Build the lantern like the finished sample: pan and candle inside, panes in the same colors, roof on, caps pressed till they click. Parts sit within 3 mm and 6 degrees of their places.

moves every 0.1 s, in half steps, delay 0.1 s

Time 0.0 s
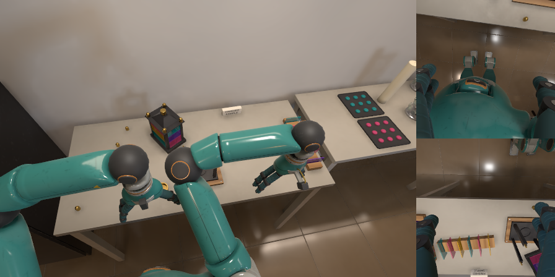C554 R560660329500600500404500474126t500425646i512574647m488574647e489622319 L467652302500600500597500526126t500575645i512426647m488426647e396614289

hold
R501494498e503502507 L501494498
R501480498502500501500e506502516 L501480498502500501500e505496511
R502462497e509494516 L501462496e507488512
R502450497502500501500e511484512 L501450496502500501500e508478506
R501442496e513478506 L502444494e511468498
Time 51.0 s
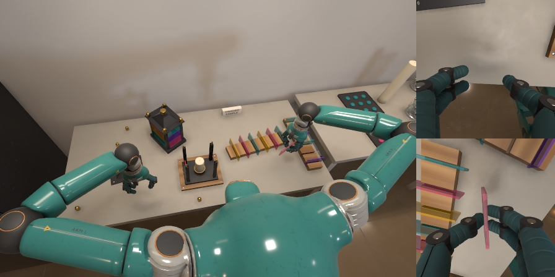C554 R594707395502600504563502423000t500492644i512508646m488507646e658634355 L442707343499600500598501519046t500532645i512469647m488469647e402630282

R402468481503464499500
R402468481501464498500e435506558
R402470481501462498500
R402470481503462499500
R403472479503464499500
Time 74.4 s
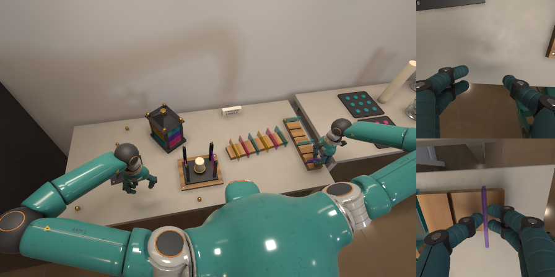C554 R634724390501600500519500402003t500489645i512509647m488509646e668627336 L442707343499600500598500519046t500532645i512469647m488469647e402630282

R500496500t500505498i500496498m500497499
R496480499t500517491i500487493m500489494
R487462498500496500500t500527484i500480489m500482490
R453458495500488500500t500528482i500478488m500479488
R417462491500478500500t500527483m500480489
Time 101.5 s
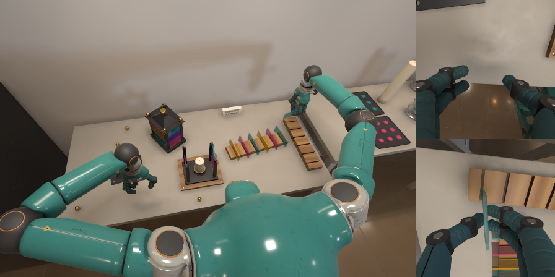C554 R612706448501600502537501407000t500492644i512508646m488508646e636644376 L442707343500600500598500519046t500532645i512469647m488469647e402630282

R406476447500474500500
R406476447502472501500
R406476447502472501500
R408474446500474500500
R408474446500474500500e471484514
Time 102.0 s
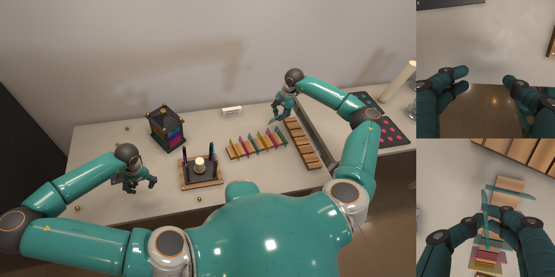C554 R587700434501600504559503419000t500492644i512508646m488508646e636641375 L442707343499600500598501519046t500532645i512469647m488469647e402630282

R407476448500474500500
R406476447501472498500
R407478445501472498500
R408476446500474500500
R407474448500474500500
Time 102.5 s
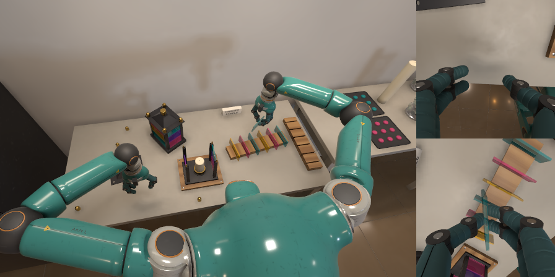C554 R562693419502600506577502437000t500492644i512508646m488508646e627638380 L442707343499600500598501519046t500532645i512469647m488469647e402630282

R407474448502474501500
R408476446502474501500
R410476447501474498500
R407476448501472498500
R407476448500472500500
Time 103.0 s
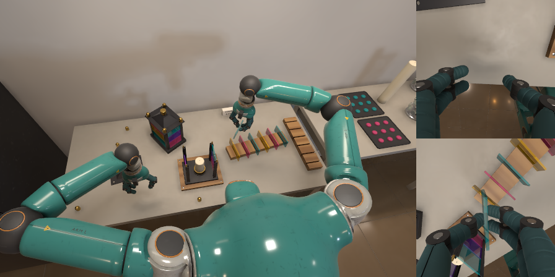C554 R537686405501600507590503457000t500492644i512508646m488508646e609635385 L442707343499600500598501519046t500532645i512469647m488469647e402630282

R408476446502474501500
R408474446503474499500
R407474448503474499500
R407476448503474499500t500526485i500478488
R410476447500472500500
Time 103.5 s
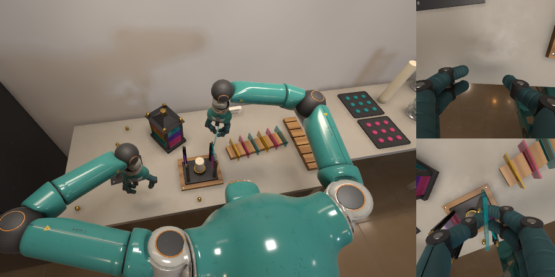C554 R512679391500600509598502481000t500492644i512508646m488508646e586632385 L442707343499600500598501519046t500532645i512469647m488469647e402630282

R410476447500472500500
R410478447503474499500
R417496452503472499500
R428518460502470501500
R458536477502476501500
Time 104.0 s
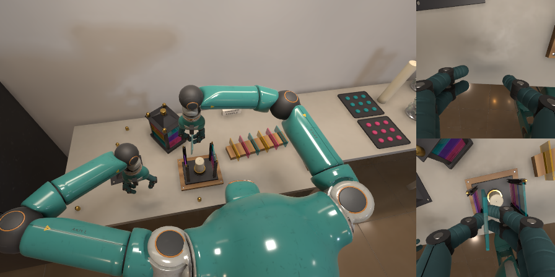C554 R488675378499599510600501507000t500492645i512508646m488508646e562628378 L442707343499600500598501519046t500532645i512469647m488469647e402630282

R484538492502484501500
R498526499
hold
hold
hold
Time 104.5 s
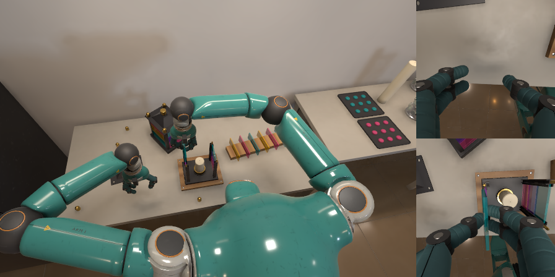C554 R482682374497599511598501520000t500492645i512508646m488508646e558631377 L443707343499600500598501519046t500532645i512469647m488469647e402630282

R499506502502500494500
R497510501502502489500
R496512499502502487500
R497512501502502487500
R499516502
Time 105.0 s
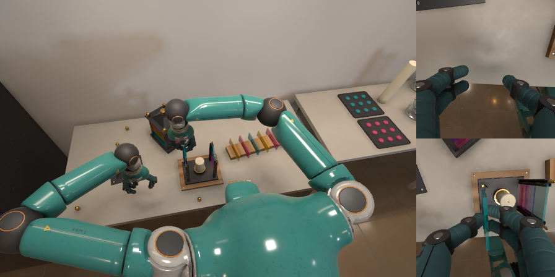C554 R481684375505599512598493519000t500492645i512508646m488508646e554631375 L442707343499600500598501519046t500532645i512469647m488469647e402630282

R500520500
R500518500
R500514500t500526484m500477487
R500510500
R501508498
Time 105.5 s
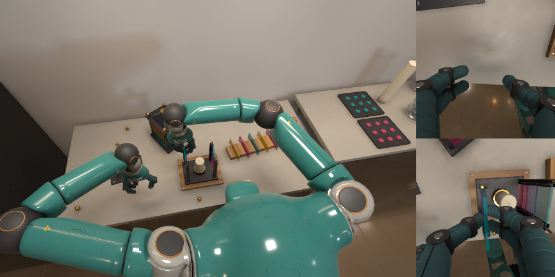C554 R482688375507599512598491518000t500492645i512508646m488507646e552633374 L442707343499600500598500519046t500532645i512469647m488469647e402630282

R501508498497500498500
R500508500492500497500
R499506502491500499500
R498506503491500499500
R499510504489500498500
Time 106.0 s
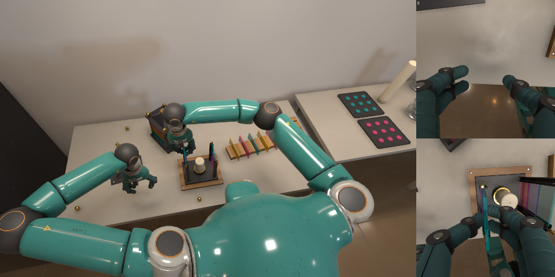C554 R482690375508599507598491519000t500492645i512508646m488507646e552635374 L442707343499600500598500519046t500532645i512469647m488469647e402630282

R499512504491500499500
R499508504
R499502502498500499500
R500500500
hold
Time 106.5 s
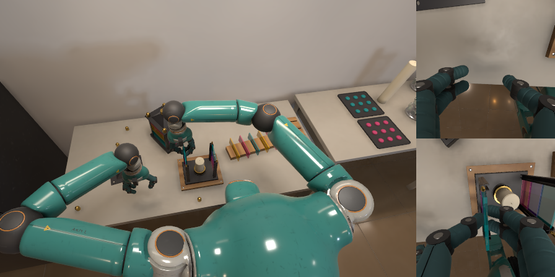C554 R481692375509600502598490519000t500492645i512508646m488507646e551637373 L442707343499600500598501519046t500532645i512469647m488469647e402630282

R500502500
R500514500
R500526500
R500532500
R500530500
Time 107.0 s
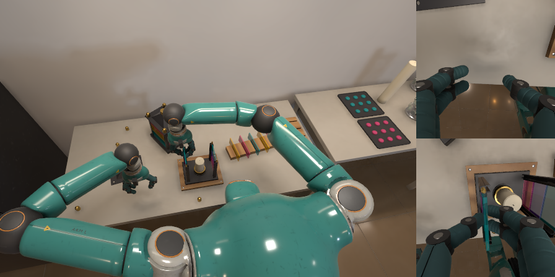C554 R481696375509600502598490519000t500492645i512508646m488507646e551638373 L442707343499600500598500519046t500532645i512469647m488469647e402630282

R500524500
R500516500
R500508500
hold
hold
